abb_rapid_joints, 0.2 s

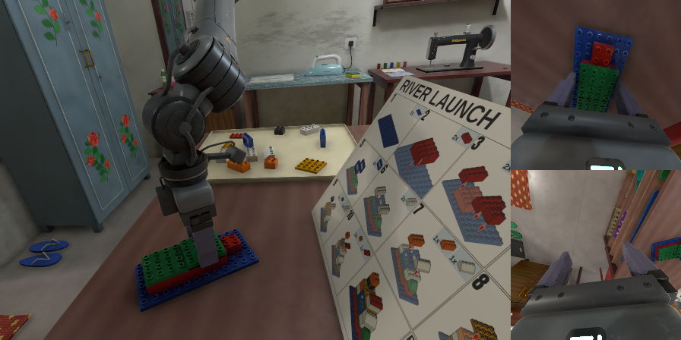R joints -22 4 -15 119 -15 -97 31, 281 -146 212, 0 0 -100, 0 100 0, 94. L joints 21 19 -42 58 -49 -52 -6, 428 189 44, 0 0 -100, 100 9 0, 71. Torso joints 662. Base. Camera 809 172 351, -85 28 -45, 35 93 -9
T_ROB_R: MoveAbsJ [-22.2,4.5,-15.4,119.1,-15.4,-96.8,31.3], vmax, fine, tool0;
T_ROB_R: g_MoveTo 94.0;
T_ROB_L: MoveAbsJ [21.5,18.5,-41.5,58.0,-49.1,-52.1,-6.0], vmax, fine, tool0;
T_ROB_L: g_MoveTo 70.5;
Set_torso [662.3];
Set_base [0.0,0.0,0.0];

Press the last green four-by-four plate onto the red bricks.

T_ROB_R: MoveAbsJ [-22.2,4.5,-15.4,119.0,-15.4,-96.7,31.3], vmax, fine, tool0;
T_ROB_L: MoveAbsJ [21.1,19.0,-40.5,60.0,-51.0,-53.3,-4.6], vmax, fine, tool0;
Set_base [0.1,0.0,0.0];
